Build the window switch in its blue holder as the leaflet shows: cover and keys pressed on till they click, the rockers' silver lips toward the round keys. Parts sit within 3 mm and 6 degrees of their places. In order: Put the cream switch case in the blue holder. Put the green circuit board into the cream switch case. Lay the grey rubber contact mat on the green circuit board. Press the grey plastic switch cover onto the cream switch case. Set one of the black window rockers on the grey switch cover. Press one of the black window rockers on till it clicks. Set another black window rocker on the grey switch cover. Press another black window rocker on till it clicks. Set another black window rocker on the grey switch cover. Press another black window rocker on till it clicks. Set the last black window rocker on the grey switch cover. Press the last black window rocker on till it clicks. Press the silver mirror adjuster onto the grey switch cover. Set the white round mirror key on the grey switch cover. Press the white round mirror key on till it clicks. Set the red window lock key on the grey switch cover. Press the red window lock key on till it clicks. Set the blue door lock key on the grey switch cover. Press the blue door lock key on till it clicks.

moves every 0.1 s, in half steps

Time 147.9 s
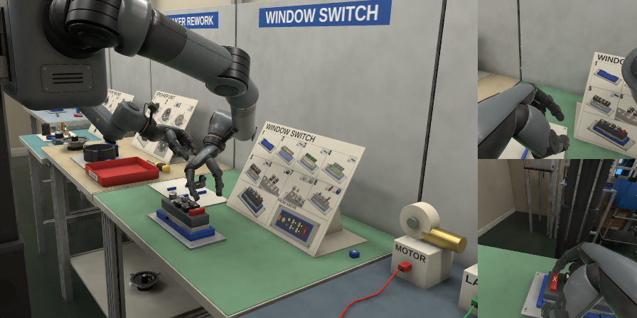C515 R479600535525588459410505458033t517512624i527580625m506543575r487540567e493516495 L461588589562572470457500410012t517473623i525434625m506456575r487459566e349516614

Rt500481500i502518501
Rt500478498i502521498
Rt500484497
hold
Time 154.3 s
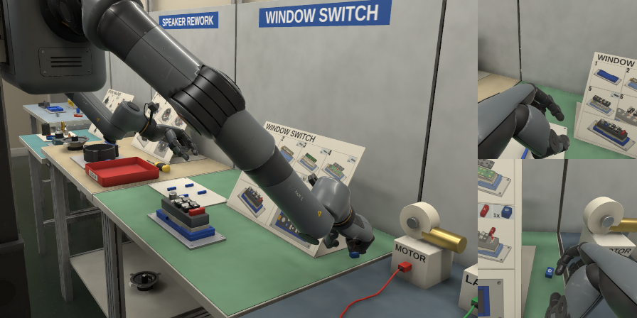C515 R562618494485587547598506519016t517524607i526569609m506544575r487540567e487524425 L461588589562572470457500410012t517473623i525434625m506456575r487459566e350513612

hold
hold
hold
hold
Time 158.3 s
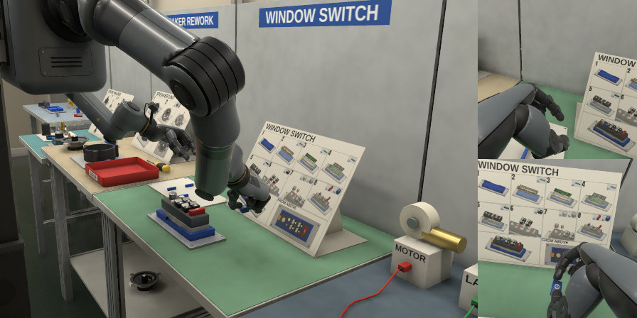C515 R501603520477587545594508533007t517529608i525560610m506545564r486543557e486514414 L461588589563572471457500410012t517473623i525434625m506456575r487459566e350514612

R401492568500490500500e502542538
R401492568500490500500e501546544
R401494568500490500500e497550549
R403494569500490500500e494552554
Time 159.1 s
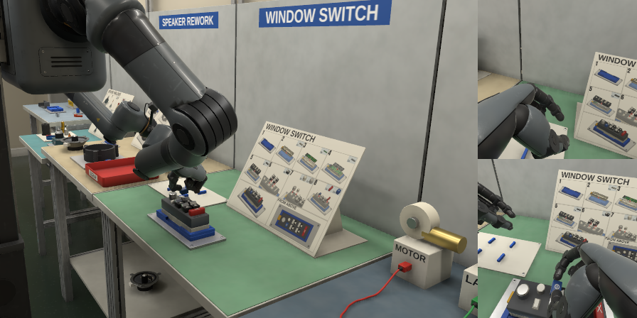C515 R460601548471587541589508546007t517529608i525560610m506545563r486543556e483534436 L461588589563572471457500410012t517473623i525434625m506456575r487459566e350514612

R460518528500498500500e481528533
R480512515e489514516 L500500500
Re497504505
hold
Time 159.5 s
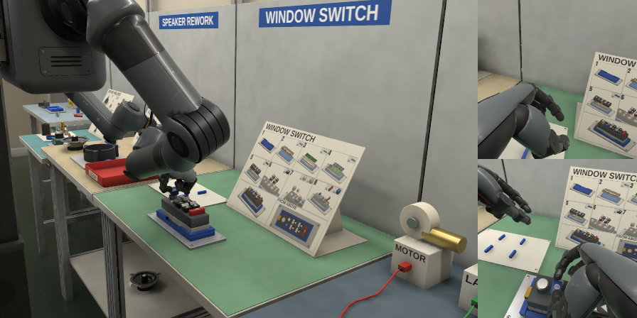C515 R455604552471587540588507547007t517529608i525560610m506545563r486543556e481538441 L461588589563572471457500410012t517473623i525434625m506456575r487459566e350513612

R501500498
hold
hold
R500512497500502497500
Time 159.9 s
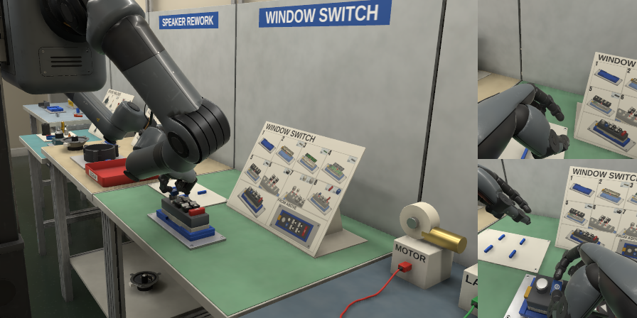C515 R455604552472587541588507547007t517529608i525560610m506545563r486543556e481538441 L461588589563572471457500410012t517473623i525434625m506456575r487459566e350513612

R497522493499504494500
R498520496
R501516498
R501512498
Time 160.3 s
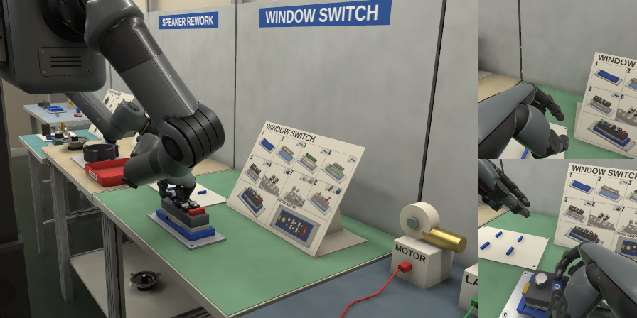C515 R455608552474587541589505545007t517529608i525560610m506545563r486543556e479540441 L461588589563572471457500410012t517473623i525434625m506456575r487459566e350513612

R501514498t501507497i499492496
Rt501506498i499493497
hold
Rt502508497i500493496
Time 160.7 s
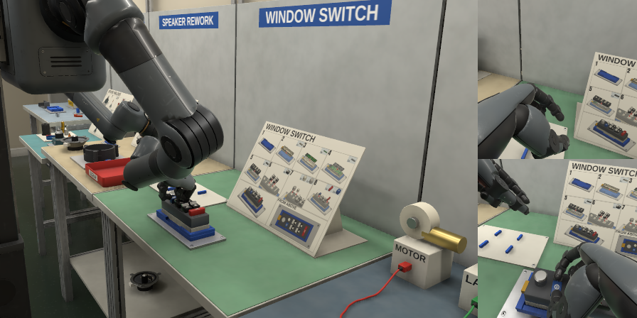C515 R455609551474588541589505545007t517529608i525559610m506545563r486543556e478540441 L461588589563572471457500410012t517473623i525434625m506456575r487459566e350513612

Rt502509496i499492495
Rt501508497i499493496
Rt501503499i500498499
Rt500499500i500501500
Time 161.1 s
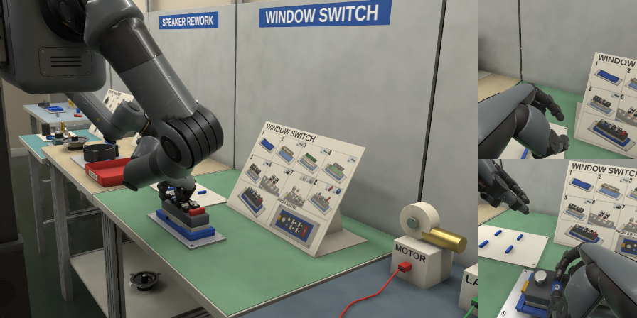C515 R455609551474588541589505545007t517529608i525559610m506545563r486543556e478540441 L461588589563572471457500410012t517473623i525434625m506456575r487459566e350514612

Rt500498500i500502500
Rt500497500i500503500
Rt500497500i500504501
Rt500495500i501509501m500500502r500499502
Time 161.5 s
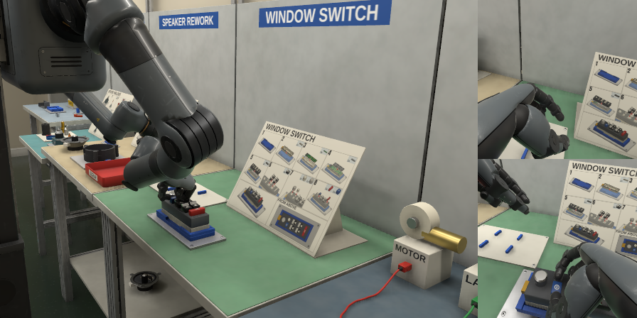C515 R455609552474588541589505545010t517526608i525561609m506545563r486543556e478540441 L461588589563572471457500410012t517473623i525434625m506456575r487459566e350514612

Rt500497500i501511500m500499505r500499505
Rt500499500i501510500m500500506r500499505
Rt500501500m500500506r500499505
Rm500500506r500499505
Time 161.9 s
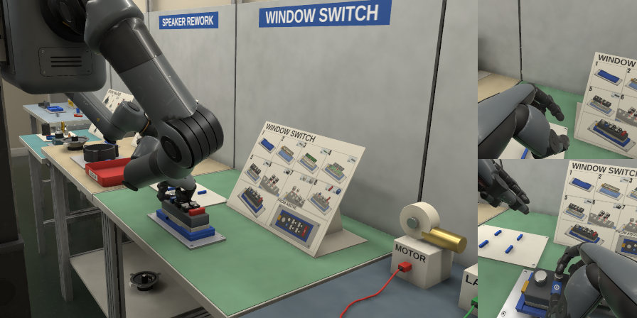C515 R455609552474588541589505545018t517523608i526570609m506545569r487542562e478540441 L461588589563572471457500410012t517473623i525434625m506456575r487459566e350513612

R500498500i500502500m500499505r500499504
R500496500i500501500r500499503
R500496500t500501500i500499500m500500502
R497496498i500497500
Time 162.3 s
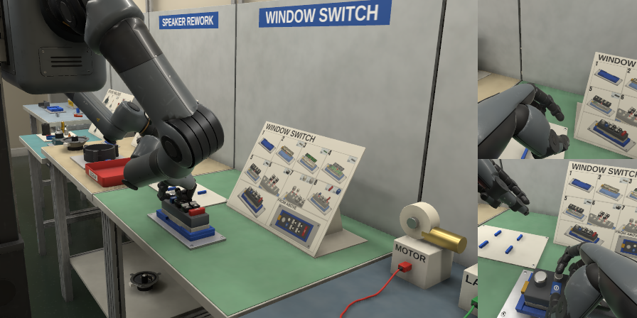C515 R455609552474588541589506545017t517524608i526572609m506544574r487540566e478540441 L461588589563572471457500410012t517473623i525434625m506456575r487459566e350513612

R484494489499500502500i500496500r500500501
R473494479498500503500e500498490
R482502485
R493512495
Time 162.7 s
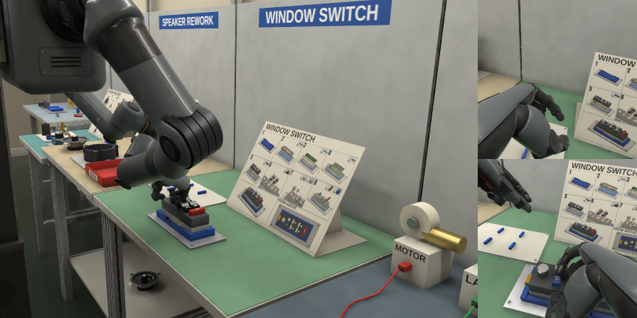C515 R451608549473588540589507545015t517525608i526568609m506544575r487540567e478540439 L461588589563572471457500410012t517473623i525434625m506456575r487459566e350514612

R498518499
R500516500
hold
R500514497i500501502
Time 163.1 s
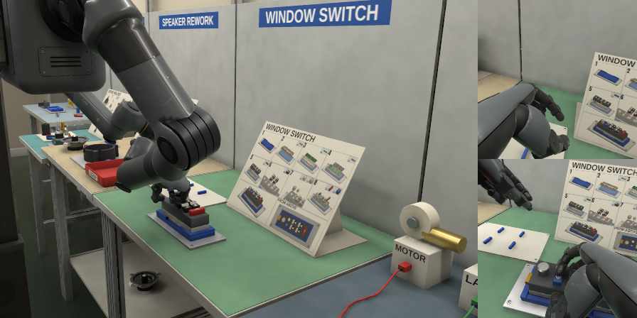C515 R451610549474588541589506545014t517525608i526567607m506544575r487540567e477541440 L461588589563572471457500410012t517473623i525434625m506456575r487459566e350513612

Ri500502502
Ri500502503
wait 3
Ri500503503m500500501
R501514496
hold
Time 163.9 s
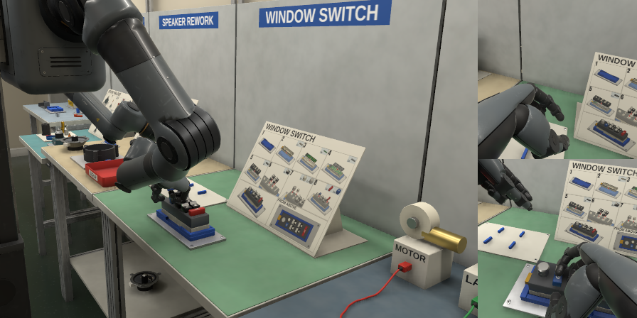C515 R451610549474588541589506545014t517525608i526567608m506544575r487540567e477541439 L461588589563572471457500410012t517473623i525434625m506456575r487459566e350514612

Ri500503503
hold
Ri500504503
R502512497t500497500i500506503
R501504498t500492500i501513503
R501496498t500489501i502519503
R503486500i502519503
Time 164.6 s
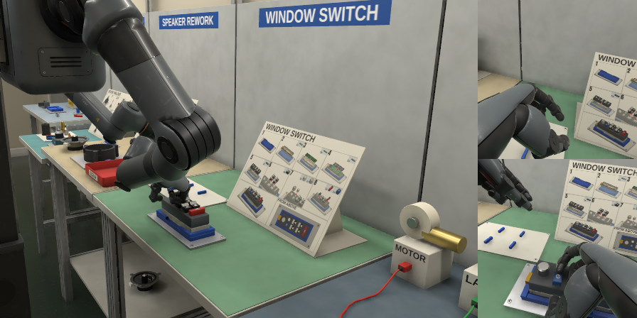C515 R451609548473588540589507545025t517518608i527576610m506544576r487540567e477541439 L461588589563572471457500410012t517473623i525434625m506456575r487459566e350514612

R503478500i501514502m500500499
R500464500i500499500e514488498
R497450498503496502500i499493498e522480493
R492442494508486503500i499492498
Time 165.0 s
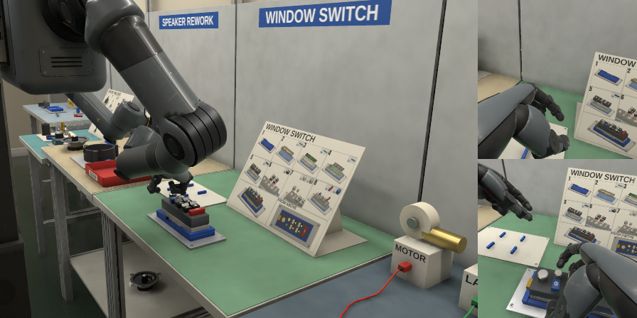C515 R451601548472587540589507546034t517514609i527584611m506544575r487540567e480538438 L461588589563572471457500410012t517473623i525434625m506456575r487459566e350514612

R484440489514476505500
R465442473520470507500i500498500
R447450460523466509500e507460441
R438470456522468511500e497468444
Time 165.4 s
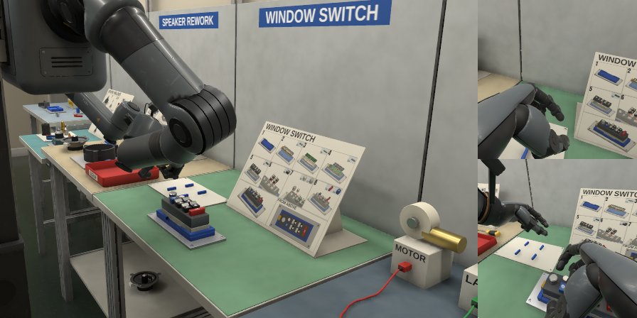C515 R443589543459580544577503564031t517514609i527579610m506544575r487540567e483530428 L461588589563572471457500410012t517473623i525434625m506456575r487459566e350514612

R439486457519470511500e486478451
R448498463515474510500e481488457
R457502470511480508500e481494467
R475504483507488505500
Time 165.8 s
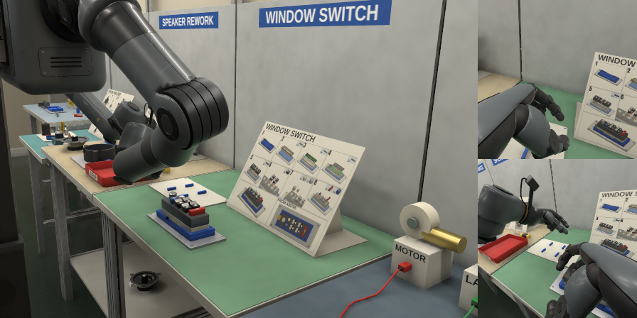C515 R431586535446572544563499577031t517514609i527579610m506544575r487540567e480527419 L461588589563572471457500410012t517473623i525434625m506456575r487459566e350514612

hold
hold
hold
hold
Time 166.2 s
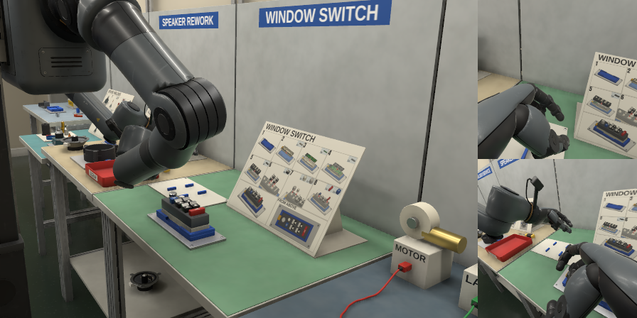C515 R430587534445571544562499579031t517514609i527579610m506544575r487540567e479527418 L461588589563572471457500410012t517473623i525434625m506456575r487459566e350514612

hold
hold
hold
hold
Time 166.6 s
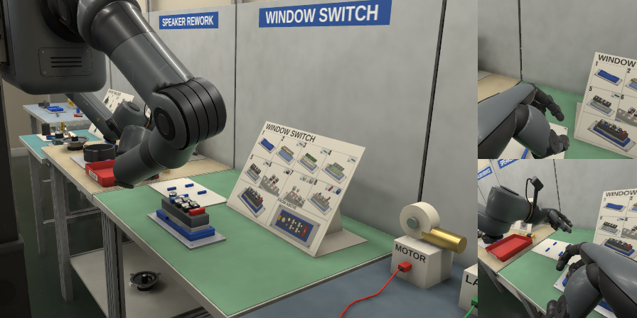C515 R430587534445571544562499579031t517514609i527579610m506544575r487540567e479527418 L461588589563572471457500410012t517473623i525434625m506456575r487459566e350514612

hold
hold
hold
hold
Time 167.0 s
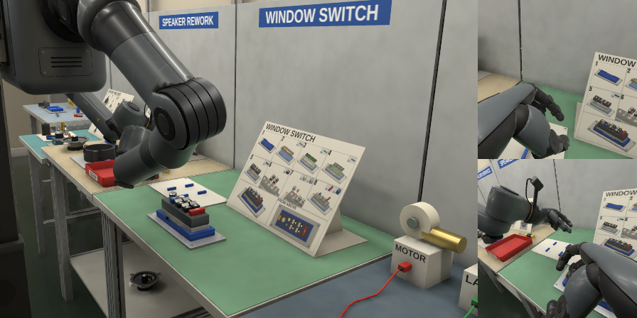C515 R430587534445571544562499579031t517514609i527579610m506544575r487540567e480527418 L461588589563572471457500410012t517473623i525434625m506456575r487459566e350514612

done
